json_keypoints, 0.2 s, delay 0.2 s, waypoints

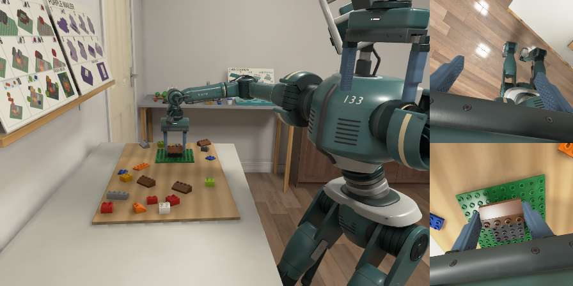R 328 -622 871, 0 -1 -100, 93 -37 0, 62. L 325 273 1236, 0 0 -100, 0 -100 0, 110. Base. Camera 826 656 1310, -45 -84 -29, -89 46 3
{"right": {"points": [328.5, -620.7, 991.5, 289.7, -607.2, 871.4, 366.3, -637.4, 871.5]}, "left": {"points": [325.4, 272.8, 1356.1, 325.4, 207.8, 1236.1, 325.4, 337.8, 1236.0]}, "base": [0.0, 0.0, 0.000]}

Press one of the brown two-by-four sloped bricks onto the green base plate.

{"right": {"points": [328.0, -620.5, 976.5, 295.6, -610.0, 856.3, 360.4, -634.6, 856.7]}, "left": {"points": [325.6, 273.3, 1356.3, 325.5, 208.3, 1236.3, 325.5, 338.3, 1236.3]}, "base": [0.2, 0.5, 0.000]}
